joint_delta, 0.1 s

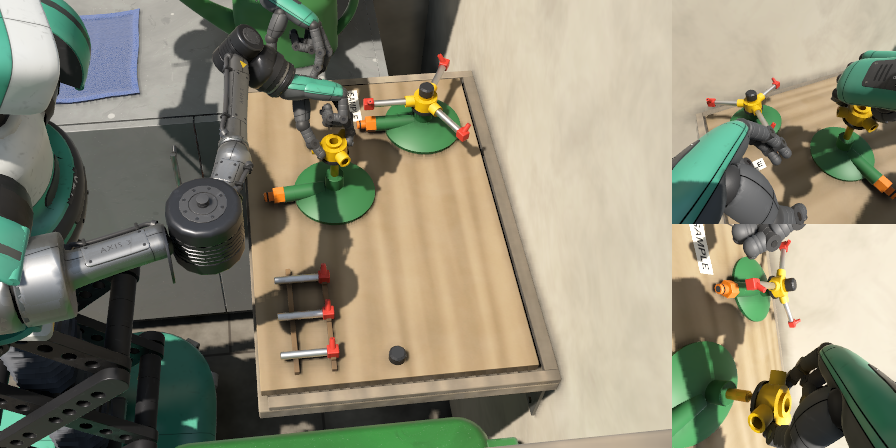R joints 94 -13 -91 76 38 -98 45, 498 153 147, 29 -54 -79, 88 47 0, 23, tips 15 20 124, 15 71 125, 7 45 62, -11 43 56, -22 42 51. L joints 31 105 -36 113 139 -38 -6, 438 323 152, -9 -57 -81, -99 13 1, 52, tips 15 -13 124, 24 -80 125, 6 -80 125, -10 -40 66, -21 -39 60. Torso joints 263. Base. Camera 436 -788 1191, 4 60 -80, 100 -6 1

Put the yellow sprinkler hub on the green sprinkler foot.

R494504506497507509495485t501513498i502487497m500500500r500500500l501499501 L500500501500499500501501t500501500i500500500m500501500r500500501l500499500 B500500500
